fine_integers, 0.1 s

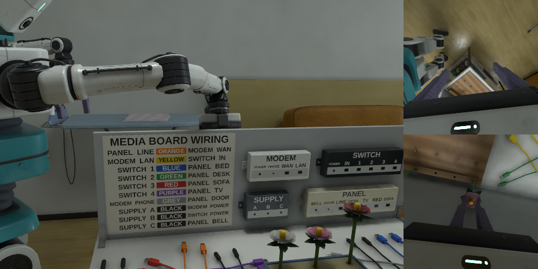R 536 -410 200, -20 -27 -94, 80 -59 0, 26. L 381 205 314, 5 -14 -99, 95 30 0, 128. Base. Camera -272 -1004 538, 74 63 -23, 65 -76 2
53625,-41030,20022,26400,13309,-4493,2621,38056,20538,31384,17817,24326,-1327,12800,0,0,0

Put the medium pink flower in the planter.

53616,-41052,20008,26406,13318,-4491,21,38057,20538,31386,17817,24326,-1328,12800,0,0,1
